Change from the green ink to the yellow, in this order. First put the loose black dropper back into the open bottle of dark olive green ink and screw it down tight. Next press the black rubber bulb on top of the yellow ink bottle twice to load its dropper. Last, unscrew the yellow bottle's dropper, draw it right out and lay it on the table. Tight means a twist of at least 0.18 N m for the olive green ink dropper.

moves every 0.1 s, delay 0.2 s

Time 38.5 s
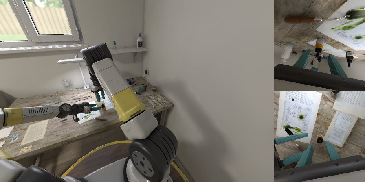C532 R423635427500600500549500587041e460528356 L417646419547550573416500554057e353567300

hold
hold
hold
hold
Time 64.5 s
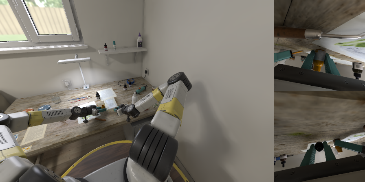C532 R454657426439550562429500430027e563566379 L426660430548550572416500555032e359580313

R503506496500500500508
R503504495
R504502495
R504501496
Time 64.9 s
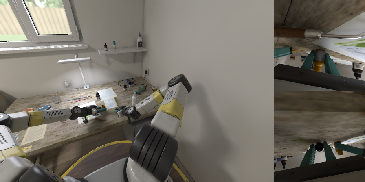C532 R455660425439549563428500430027e564569379 L426660430548550572416500555032e359580313

R503501496
R502501497
hold
hold
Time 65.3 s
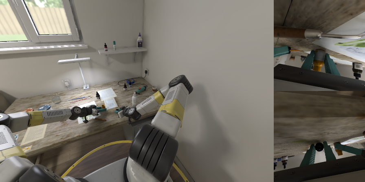C532 R456660424439549563428500430027e565570379 L426660430548550572416500555032e359580313

hold
hold
hold
R501501499499500500514 L500499499500500500523
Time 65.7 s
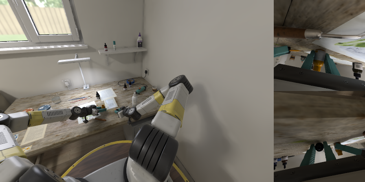C532 R456660424439549563428500430027e565570378 L426660430548550572416500555032e359580313

hold
hold
hold
hold
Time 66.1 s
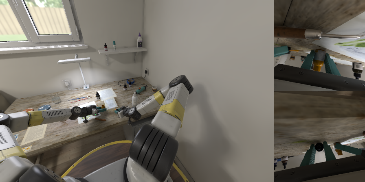C532 R456660424439549562429500430037e565570378 L426660430548550572416500555044e359580313

hold
hold
R500496498 L499496497
R501491498 L496492493
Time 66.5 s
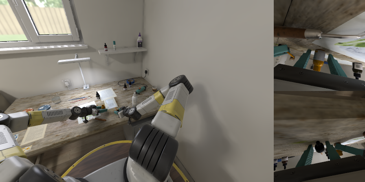C532 R457660424439549562428500430041e565570378 L426660430548550572416500555055e359580313

R502484497 L493486488
R503477496 L490480483
R505468494 L489471482
R507462491e505463488 L490463484
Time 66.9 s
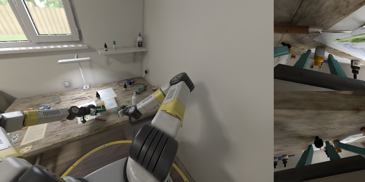C532 R457656423439549562428500430041e565566378 L424655426547550572416500555055e358577310

R509457490e506460483 L492456486
R510457490e506457479 L493453489
R508466491e503466482 L496461492
R505478494e502478488 L498474495
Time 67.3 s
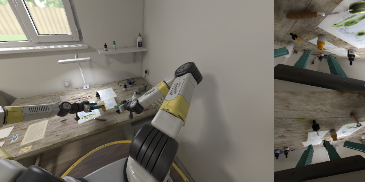C532 R460641420439549562428500430041e568550372 L420641421547550573416500555055e355564301

R503489497e500490494 L499487498
R501496498e500498499
Re500502501 L500499499
hold
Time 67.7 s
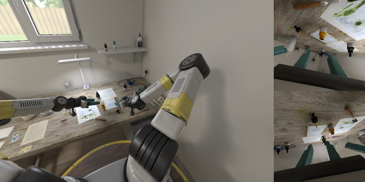C532 R462631417439550562428500430041e569538366 L418629419547550572416500555055e355555297

hold
hold
hold
L500500499
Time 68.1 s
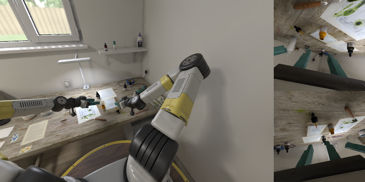C532 R462631417439549562428500430041e569538366 L418629418548550572416500555055e355555297

hold
hold
L500499499
hold
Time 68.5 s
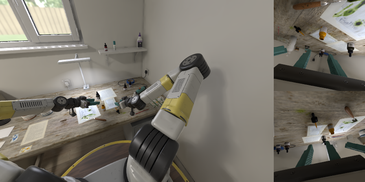C532 R462631417439549562428500430041e569539366 L418629418548550572416500555055e355555297

hold
hold
hold
hold
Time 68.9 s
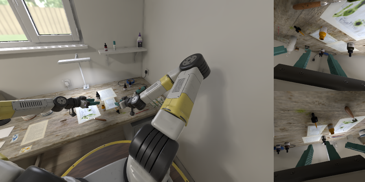C532 R462631417439549562428500430041e569539366 L418629418548550572416500555055e355555297

hold
hold
hold
hold
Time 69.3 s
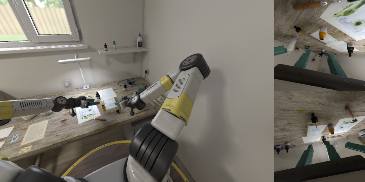C532 R462631417439549562428500430041e569539366 L418629418548550572416500555055e355555297

hold
hold
hold
hold
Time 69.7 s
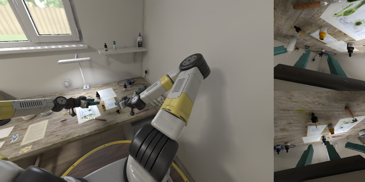C532 R462631417439549562428500430041e569539366 L418629418548550572416500555055e355555297

hold
hold
hold
hold
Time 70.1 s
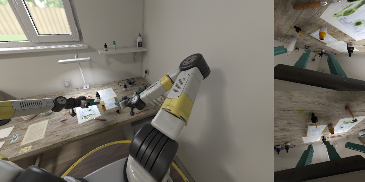C532 R462631417439549562428500430041e569539366 L418629418548550572416500555055e355555297

hold
hold
hold
hold
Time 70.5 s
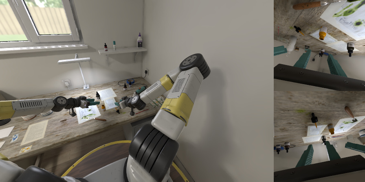C532 R462631417439549562428500430041e569539366 L418629418548550572416500555055e355555297

hold
hold
hold
hold
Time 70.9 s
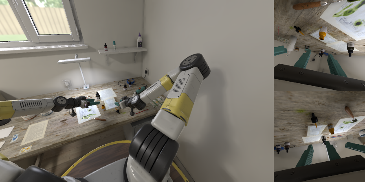C532 R462631417439549562428500430041e569539366 L418629418548550572416500555055e355555297

hold
hold
hold
hold
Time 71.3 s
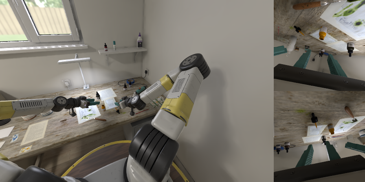C532 R462631417439549562428500430041e569539366 L418629418548550572416500555055e355555297

hold
hold
hold
hold
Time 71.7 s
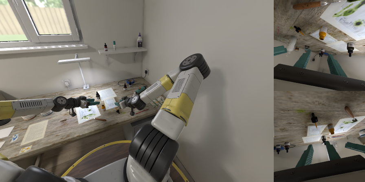C532 R462631417439549562428500430041e569539366 L418629418548550572416500555055e355555297

hold
hold
hold
hold
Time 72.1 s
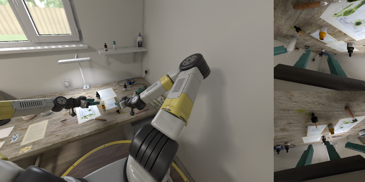C532 R462631417439549562428500430041e569539366 L418629418548550572416500555055e355555297

hold
hold
hold
hold
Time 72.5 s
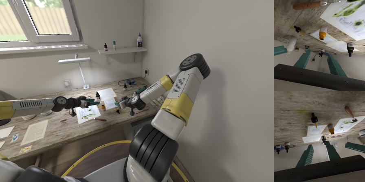C532 R462631417439549562428500430041e569539366 L418629418548550572416500555055e355555297

hold
hold
hold
hold
